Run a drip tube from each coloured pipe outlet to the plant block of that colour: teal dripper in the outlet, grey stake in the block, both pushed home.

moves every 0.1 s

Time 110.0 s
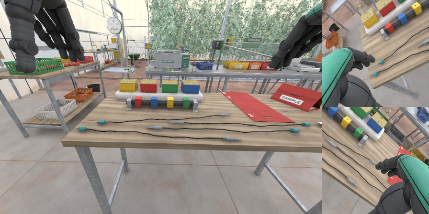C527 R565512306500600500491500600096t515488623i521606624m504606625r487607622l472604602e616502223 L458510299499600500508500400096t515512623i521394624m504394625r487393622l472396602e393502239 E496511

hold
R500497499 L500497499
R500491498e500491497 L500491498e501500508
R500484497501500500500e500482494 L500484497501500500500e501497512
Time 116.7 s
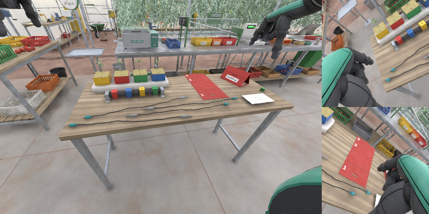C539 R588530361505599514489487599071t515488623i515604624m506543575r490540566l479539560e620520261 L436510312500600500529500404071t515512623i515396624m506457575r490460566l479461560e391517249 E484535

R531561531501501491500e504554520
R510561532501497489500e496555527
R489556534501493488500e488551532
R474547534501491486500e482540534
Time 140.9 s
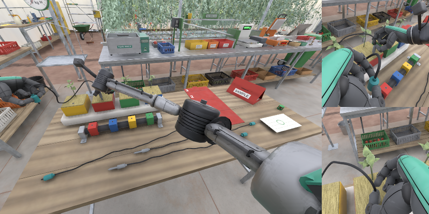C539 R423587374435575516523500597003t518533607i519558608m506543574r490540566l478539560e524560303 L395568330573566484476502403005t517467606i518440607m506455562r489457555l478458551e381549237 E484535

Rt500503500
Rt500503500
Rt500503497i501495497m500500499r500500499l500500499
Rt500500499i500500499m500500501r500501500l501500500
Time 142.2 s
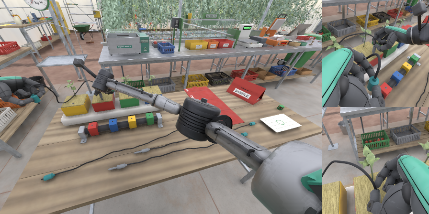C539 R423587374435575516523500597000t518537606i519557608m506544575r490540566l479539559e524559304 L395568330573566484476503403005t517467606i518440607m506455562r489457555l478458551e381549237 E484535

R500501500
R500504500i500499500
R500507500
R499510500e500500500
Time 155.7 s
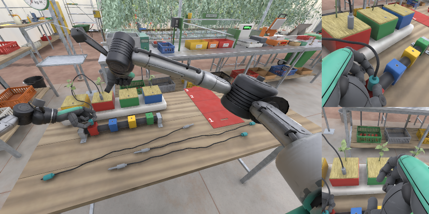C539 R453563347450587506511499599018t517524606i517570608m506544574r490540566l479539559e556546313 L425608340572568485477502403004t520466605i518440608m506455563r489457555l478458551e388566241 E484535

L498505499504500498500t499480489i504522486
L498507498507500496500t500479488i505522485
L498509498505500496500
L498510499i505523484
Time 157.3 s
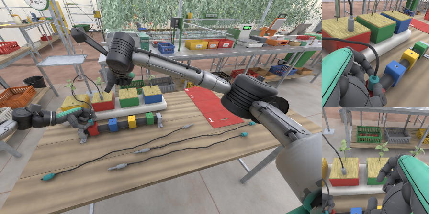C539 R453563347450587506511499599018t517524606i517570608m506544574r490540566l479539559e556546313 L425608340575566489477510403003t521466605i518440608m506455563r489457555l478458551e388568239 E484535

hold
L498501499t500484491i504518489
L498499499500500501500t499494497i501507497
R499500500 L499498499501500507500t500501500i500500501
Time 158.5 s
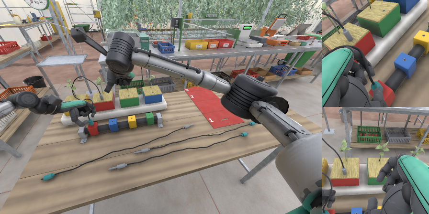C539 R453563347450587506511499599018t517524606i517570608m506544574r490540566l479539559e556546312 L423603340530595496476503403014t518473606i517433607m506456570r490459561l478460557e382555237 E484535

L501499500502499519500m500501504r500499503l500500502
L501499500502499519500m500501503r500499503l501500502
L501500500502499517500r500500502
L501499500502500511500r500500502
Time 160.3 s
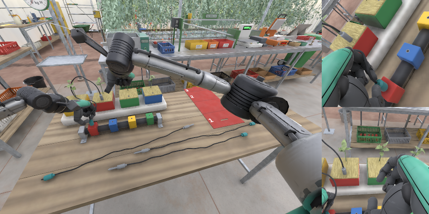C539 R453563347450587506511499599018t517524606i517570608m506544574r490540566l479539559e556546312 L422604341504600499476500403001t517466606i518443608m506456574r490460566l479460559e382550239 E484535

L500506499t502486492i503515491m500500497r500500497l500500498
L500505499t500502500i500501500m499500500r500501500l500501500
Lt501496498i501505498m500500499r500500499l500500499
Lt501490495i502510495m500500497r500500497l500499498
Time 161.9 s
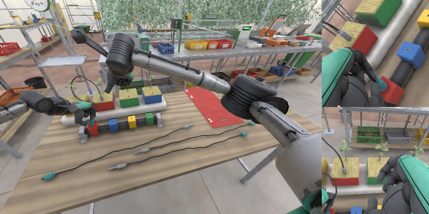C539 R453563347450587506511499599018t517524606i517570608m506544574r490540566l479539559e555547314 L422606342504600502476503403000t518463602i519445604m506455563r490458556l478459551e382552240 E484535

L498517498t502482493i503517492
L498512498i503518491
L498507498t503482492
L498504498t502483492i503516491
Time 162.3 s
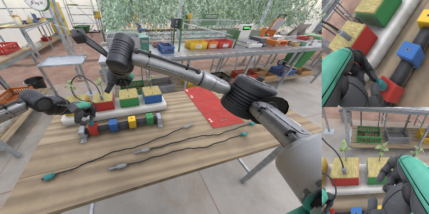C539 R453563347450587506511499599018t517524606i517570608m506544574r490540566l479539559e555547313 L422605341504600500476501403000t517463604i519446606m506455563r490457556l478458551e382551239 E484535

L498504499t502485493i502514492
Lt502488495i502511494
Lt501492496i501508496
L499505499t501494498i501506498
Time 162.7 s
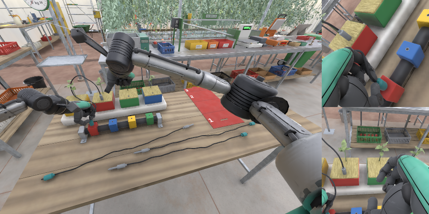C539 R453563347450587506511499599018t517524606i517570608m506544574r490540566l479539559e555547313 L422605341504600500476501403000t517463605i519446606m506455563r490457556l478458551e382551239 E484535

Lt501496499i501504499
Lt500497500i500503500
L498505500t500498500m500500501r500500501
L497506500i500502500m500500502r500501502l501500501
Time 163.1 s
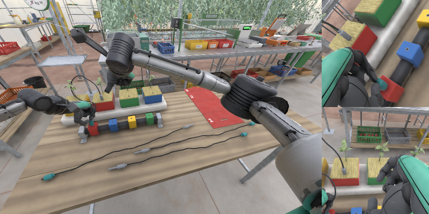C539 R453563347450587506511499599018t517524606i517570608m506544574r490540566l479539559e555547313 L422605341504600500476501403000t517463605i519447607m506455563r490457556l478458551e382551239 E484535

L497509500t500499500i500501500m500501503r500501502l501501502
L497513500m500501503r500501503l501501503
L497515500t500500501i500500501m500501503r500501503l500501503
L497518499t500498501i500502501m500500503
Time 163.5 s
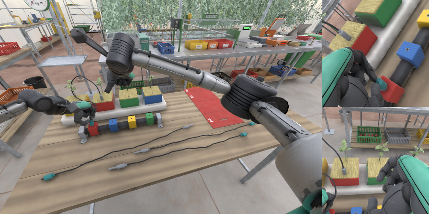C539 R453563347450587506511499599018t517524606i517570608m506544574r490540566l479539559e555547313 L422606342504600501476502403000t518464604i519446605m506456567r490458560l479460554e382552239 E484535

L497521499t500495500i500505500m500500501
L496524499t501492498i501508498m500499499r500500498l501499499e501503501
L496527498t502488496i502511495m500500497l501499498
L496529498t502486495i503513494m500500497r500499497
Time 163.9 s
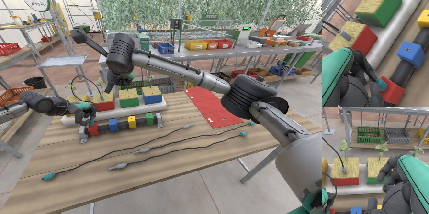C539 R453563347450587506511499599018t517524606i517570608m506544574r490540566l479539559e555547314 L421606342504600502476503403000t518463602i519445604m506456566r490459559l479459554e381551240 E484535

L496529498t502483493i503517492m500500497l500500498
L496527498t503479491i504521490m500499498r500499498l500499498
R498502504499500500500 L496521498t504477489i505523488r500499498
L496515498t504476488i505523487
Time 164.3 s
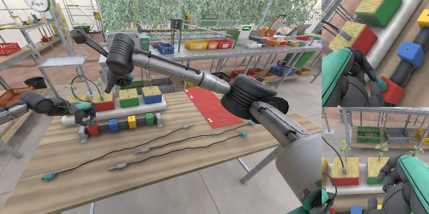C539 R453563347450586506511499599018t517524606i517570608m506544574r490540566l479539559e555547314 L421606342504600502476503403000t518463602i519445604m506455563r490457557l478458551e381552240 E484535

L497508498m500500499
L497503498t503478489i504521488
R498500502 L497503499t503481490i504518489
Lt502484491i503515491l500500499
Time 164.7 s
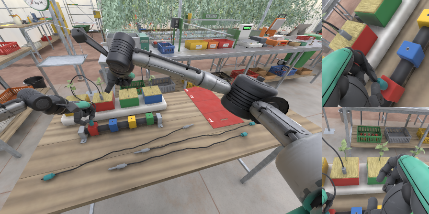C539 R453563347450587506511500599018t517524606i517570608m506544574r490540566l479539559e556547313 L422605341504600500476501403000t518463605i519447606m506455563r490457556l478458551e382551239 E484535

Lt501487494i502512494
Lt501492496i502508496
Lt500495498i500505498
Lt499496499i498503499
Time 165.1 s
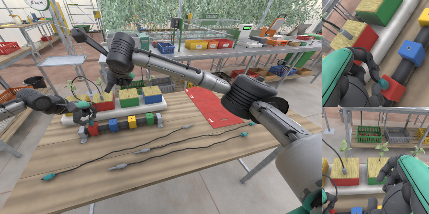C539 R453563347450587506511500599018t517524606i517570608m506544574r490540566l479539559e556547313 L421605341504600500476501403000t518464605i523447607m506455562r490457556l478458550e382551239 E484535

L500507499t500497499m500500501l500500501
L498510499t501498500i500501500m500500502r500501502l501501502
L497513500m500501503r500501503l501501503
L497516500t501498501i500500501m500501504r500501503l501501503
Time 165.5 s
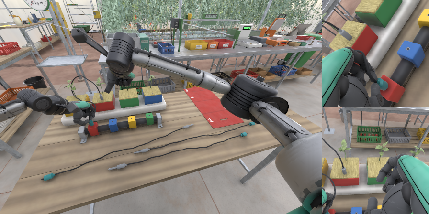C539 R453563347450586506511500599018t517524606i517570608m506544574r490540566l479539559e555547313 L421605341504600500476501403000t517464604i520447606m506456564r490458558l478459552e381551239 E484535

L497519499i500501501m500501504r500501503l501501503
L497522499t501496500i500503500m500500502l500500501
L497524499t501493499i500506499m500499499r500500499
L497527498t501489497i501510497m500499498l500499498
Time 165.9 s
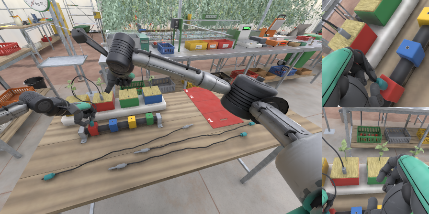C539 R453563347450586506511500599018t517524606i517570608m506544574r490540566l479539559e555547314 L421607342504600501476502403000t517463603i519446605m506456567r490459560l478459554e381552239 E484535

L497526499t503485495i503514495m500500497r500499497
L498527499t502483493i502515493m500500497l500499498
L499525499t503482493i502516493r500499498
L498519499l500500499
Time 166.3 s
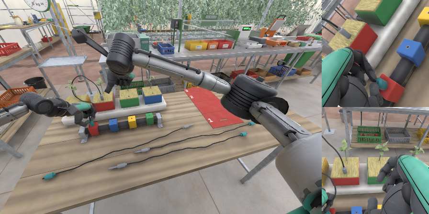C539 R453563347450586506511499599018t517524606i517570608m506544574r490540566l479539559e555547314 L421607342504600502476503403000t517463602i520447603m507456564r490458557l478458552e381552240 E484535

L498512499t503483494m500499499r499499499l500500499
L498505499
L499500499t503485494i502513495
L499499499t503489495i502510496r500500499
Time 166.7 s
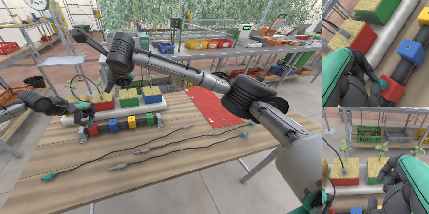C539 R453563347450587506511500599018t517524606i517570608m506544574r490540566l479539559e556547313 L421606341504600500476501403000t517462605i519448606m507455563r489457556l478458551e382551238 E484535

Lt502492497i501507497
Lt502494498i501505498
Lt502496499i501504499
R502500499500500499500 Lt501497499i500503499
R512500500500499496500 L499500499t501500500i500499500m500501502r500501502l501500501
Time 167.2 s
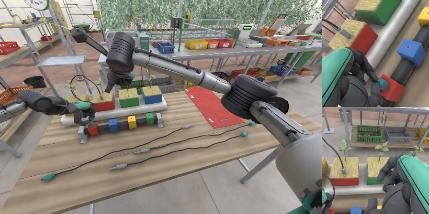C539 R454563347451587505511500599018t517524606i517570608m506544574r490540566l479539559e556546312 L421606341504600500476501403000t517462605i519448607m507455563r490457556l478458551e382551238 E484535

R524499500501498492500 L499498499t501507502i499491501m500502507r500501504l501502505
R536498500501497487500 L499496499t500511501i498486501m500501506r500503507
R544498500501496484500 L499493500t500513502i497485502m500500509r500502507l501502506
R549497500501496483500e529488496 L497486499t500514502i498490501
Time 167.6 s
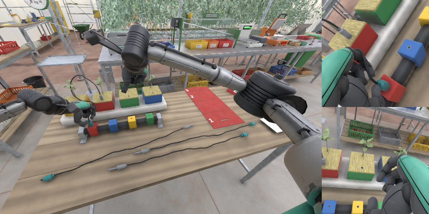C539 R470563347468595505506496600018t517524606i517570608m506544574r490540566l479539559e564544311 L421606340503600499476500403007t517466606i517433608m507457572r490460564l479461558e382551237 E484535

R550497498501496483500e530488494 L493477499t501513501i499494500e497489499
R549497496501496483500e528489493 L486466499t500514500i499496500r500500502l500500501
R549496495502496483500 L479454498501499501500t499514498i500498500l500500501
R549495493502496483500 L480443490502496506500t497504496i501504499m500500499r500499500
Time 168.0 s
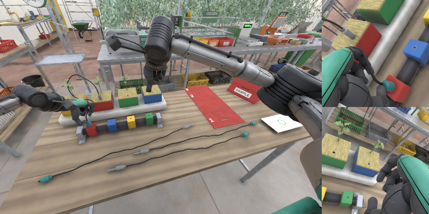C540 R492562347491599506498494600018t517524606i517570608m506544574r490540566l479539559e576539306 L419604340502600498476499403012t522470611i517429608m507456575r490460566l479461559e381549235 E484535

R486495490500501505500 L501495491501500500500t495494491i502512495m500500497r500500498l500499498 B500500500
Lt497487488i503517492r500500497l501500497
Lt499486489i503515494m500500497r500500497l501499497
Lt501489492i502510497m500500497r500500497l501499497
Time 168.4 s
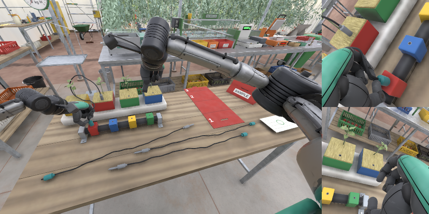C539 R486562347484599506500494600018t517524606i517570608m506544574r490540566l479539559e575541310 L420606340501600499476499403000t521459605i520444602m507456571r490460563l479460556e382550238 E484535

R501501500 Lt499490492i501508499m500500497r500500497
L501491501t498489491i501509498m500500497r500500497l500500498
L501493500t498486489i501510496m500500497r500500497l500500498
L500495500t499484488i502512495m500500497l500500498
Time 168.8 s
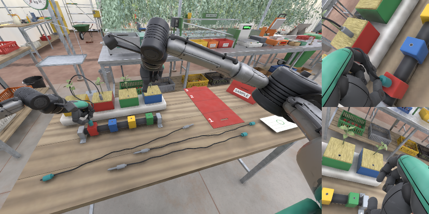C539 R485562347484599506501494600018t517524606i517570608m506544574r490540566l479539559e574541309 L419605340501600499476499403000t522458607i521448603m507456567r490460559l479460553e382550238 E484535

L501496500t499483487i501512494m500500497r500500498
L501497500t498488490i501507497m500500499r500499499
L500498500t497500496i499495501m500499503r500500503l500500503
L500498499499500499500t496514499i498483504m500500505r500501504l500501504
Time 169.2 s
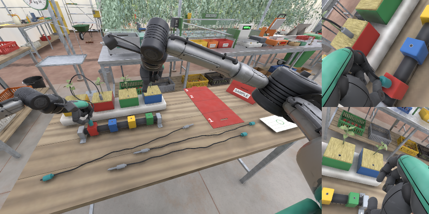C539 R485562347484598506501494600018t517524606i517570608m506544574r490540566l479539559e574541310 L419605340502600499476499403000t521459607i519447604m507456567r490460560l478460554e382550238 E484535

L500498499t495516500i497481504m500502505r500500507l500501503
Lt496519501i498484502m500502505r500499504l501502503
Lt496517501i498490500m499500505r500499503l501501503
Lt499507499
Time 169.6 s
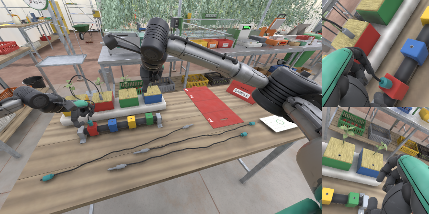C539 R485562347484598506501494600018t517524606i517570608m506544574r490540566l479539559e574541310 L419604341502600499476499403023t516480607i516427607m506457574r490459565l479462558e382550238 E484535

Lt500499499
Lt501496499i500500501l500499501
Li500502500
hold
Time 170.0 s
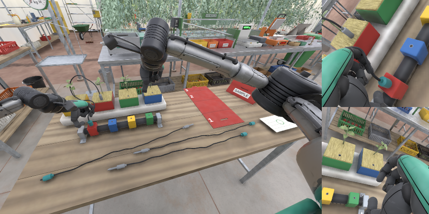C539 R485562347484598506501494600018t517524606i517570608m506544574r490540566l479539559e574541310 L419604340502600498476499403020t517477606i516427608m506457575r490459566l479461560e382550238 E484535

Li500502500
Lt500501500
L502500500t501496500i501506500
L505499499t501490500i502511500
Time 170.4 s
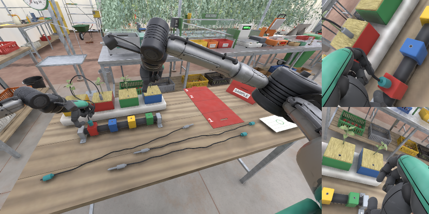C539 R485562347484598506501494600018t517524606i517570608m506544574r490540566l479539559e574541310 L420605341503600498476499403016t517475606i517431608m506457575r490459566l479461560e382550238 E484535

L507499498t500490500i501512500
L507498498t500493500i500505500
L505499499t500496500i500505500
Lt500499500i500502499
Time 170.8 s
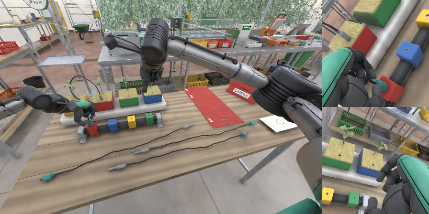C539 R485562347484598506501494600018t517524606i517570608m506544574r490540566l479539559e574541310 L422604340502600498476499403001t518465606i518440608m506457574r490459566l479461560e382550239 E484535

Lt500499497i502510495m500500498r500500499l500500499
Lt500502500i500502500m501500500r500500501l501500500
Lt500499500i500501500r500500501l501500500
Lt502489495i502508495m500500499r500500498l500500499
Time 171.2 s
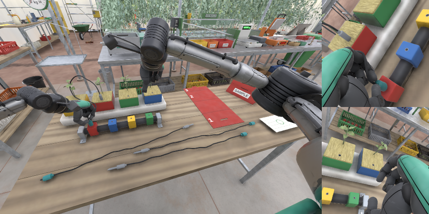C539 R485562347484598506501494600018t517524606i517570608m506544574r490540566l479539559e574541310 L422604340503600498476499403000t518465605i519444607m507457574r490459566l479461559e382550239 E484535

L500501499t503480488i504517488m500500497l500500497
L501502500t500501501i499499501m500500501r500500501l500500501
L501506500t500498500i499502500m500500501r500500501l500500501
L500509500t500495498i500504498m500500497r500500497l500499498
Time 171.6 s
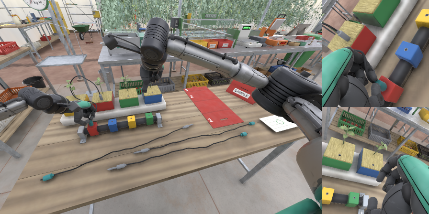C539 R485562347484598506501494600018t517524606i517570608m506544574r490540566l479539559e574541310 L422605340503600498476499403000t518464605i519445607m507457573r490459565l479461559e382550239 E484535

L500512499t500495498m500500497r500500497l501500497
L500514499t500496499i501504499m500500497r500500497l501500497
L500518499m500500497r499500497l500500498
L499520500t501493498i501507497m500500497l500500498
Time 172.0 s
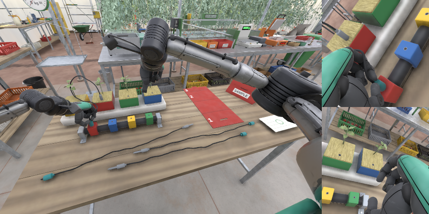C539 R485562347483598506501494600018t517524606i517570608m506544574r490540566l479539559e574541311 L422606341503600500476501403000t518464604i519445606m507457568r490460561l479461555e382551240 E484535

L499520499t501490497i501509496m500500497r500500497l500499498
L499520499t502488496i502511495m500500497r500499497l500499498
L499516499t502484494i503515493m500500497l500499498
L500510499t503481492i504518491m500499498r500499498l500499498
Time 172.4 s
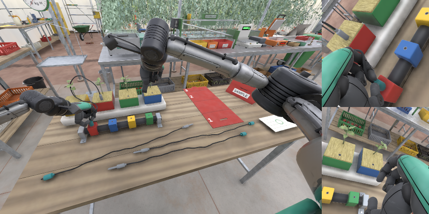C539 R485562347483598506501494600018t517524606i517570608m506544574r490540566l479539559e574541311 L422606341503600500476501403000t517464603i519444605m507457565r490459558l478459552e382551240 E484535

L500504499t503481491m500499498
L500499499r500499499l500499499
L500499499t502484492i503515491m500499499
L500499500t502487494i503512493r499499499
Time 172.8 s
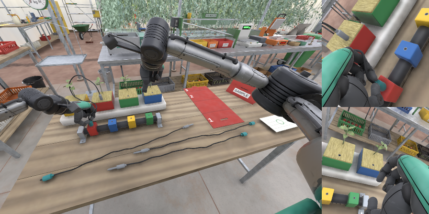C539 R485562347484598506501494600018t517524606i517570608m506544574r490540566l479539559e574541310 L422605340503600498476499403000t517463606i519445608m507455563r490458556l478458551e382551238 E484535

Lt502490496i502509495m500499499r499499499
Lt501493497i501507496
Lt501495498i501506497
R508500500500500497500 L500491499500500501500t501497498i501503497m500501502r500500501l500501501
